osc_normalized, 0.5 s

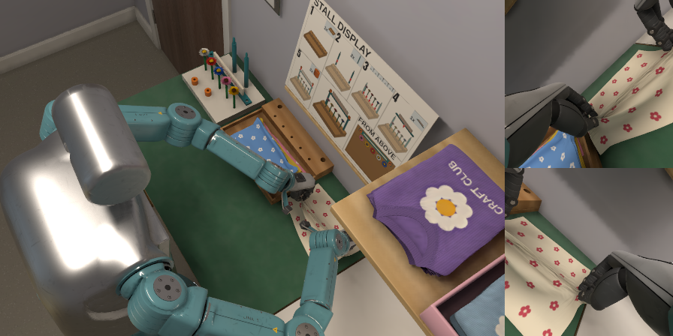R 584 -250 58, 1 0 -100, 100 -1 1, 0, tips 14 34 123, 21 45 124, 5 44 124. L 570 -52 57, 0 0 -100, -100 1 0, 0, tips 17 -42 123, 22 -55 126, 4 -51 124. Base. Camera 64 -550 1399, 28 42 -86, 85 -53 2

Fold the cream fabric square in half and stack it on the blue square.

[-0.099, 0.001, 0.180, 0.000, -0.002, 0.007, 1.00, 0.000, 0.000, 0.000, 0.000, 0.000, 0.000, 0.000, 0.000, 0.000, -0.044, -0.001, 0.177, 0.008, 0.007, 0.013, 1.00, 0.000, 0.000, 0.000, 0.000, 0.000, 0.000, 0.000, 0.000, 0.000, 0.000, 0.000, 0.000]
